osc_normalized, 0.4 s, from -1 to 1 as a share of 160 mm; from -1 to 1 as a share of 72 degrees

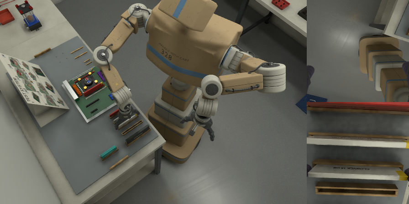R 397 -133 38, 0 -1 -100, -94 34 0, 126, tips 0 -77 144, 0 77 144. L 369 256 360, 0 0 -100, 0 -100 0, 126, tips 0 75 146, 0 -74 147. Base. Camera 811 318 1388, -39 -26 -88, -54 84 0

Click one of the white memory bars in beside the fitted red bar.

[0.000, 0.000, 0.000, 0.000, 0.000, 0.000, -0.79, 0.000, 0.212, 0.024, 0.000, -0.408, -0.026, 0.000, 0.000, 0.000, 0.000, 0.000, 0.000, -1.00, 0.000, 0.000, 0.000, 0.000, 0.000, 0.000, 0.000, 0.000, 0.000]
